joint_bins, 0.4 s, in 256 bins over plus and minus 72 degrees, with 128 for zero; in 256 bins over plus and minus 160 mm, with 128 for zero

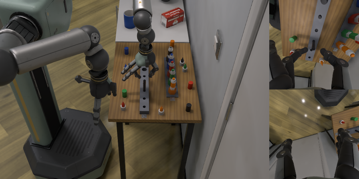R joints 139 57 -128 127 -79 23 64, 418 -301 261, 0 0 -100, 0 100 0, 126, tips 0 -75 145, 23 74 147, 0 74 147, -23 74 147. L joints 105 13 -114 98 -68 12 17, 502 35 126, -1 1 -100, 92 39 0, 35, tips 0 27 144, 23 -102 129, 0 -25 146, -23 -102 130. Torso joints 693. Base. Camera 734 -1008 1156, -18 66 -73, 97 25 -1

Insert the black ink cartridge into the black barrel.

128 128 128 128 128 128 128 255 128 128 128 128 128 128 128 128 128 128 128 128 127 127 128 127 128 127 128 66 128 126 129 128 128 128 128 130 129 128 128 128 128 128 128 128
